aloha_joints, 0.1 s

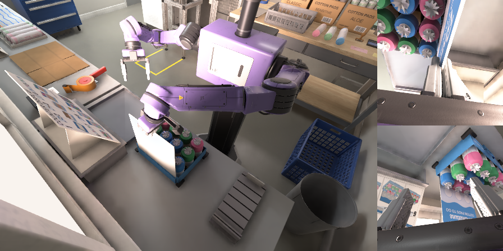R joints 150 118 54 137 -48 -110 20, 376 -334 276, 37 37 -85, -71 71 0, 94. L joints 107 6 76 62 -32 -89 -15, 568 -64 268, -2 -29 -96, 100 -6 0, 6. Torso joints 775. Base. Camera 829 268 808, -53 -35 -77, -59 81 5
[1.872, 0.108, 1.328, 1.086, -0.559, -1.560, -0.270, 0.06, 2.618, 2.053, 0.934, 2.384, -0.835, -1.927, 0.350, 1.00, 0.775, 0.000, 0.000, 0.000]

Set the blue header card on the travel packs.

[1.868, 0.097, 1.326, 1.081, -0.560, -1.554, -0.269, 0.00, 2.618, 2.053, 0.935, 2.385, -0.834, -1.927, 0.350, 1.00, 0.775, 0.000, 0.000, 0.000]
